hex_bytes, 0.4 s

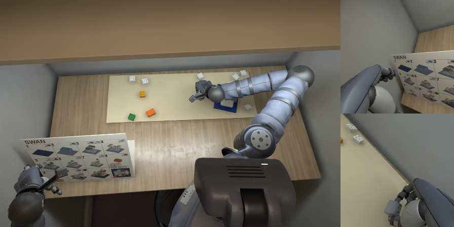R 169 1000 509, 0 100 0, -28 0 96, 15, tips 15 26 124, 15 67 125, 6 45 62, -10 43 56, -22 42 51. L -402 757 59, 0 100 0, 74 0 -68, 96, tips 15 12 123, 21 -106 124, 4 -106 125, -13 -107 122, -28 -104 102. Camera 1098, 2 93 37, 100 -2 0

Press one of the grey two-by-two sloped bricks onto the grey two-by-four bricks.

44F6D880680A7F22F1FE5800800800800800800800800800800800800800800800800800800800800800000800800800800800800800800800800800800800800800
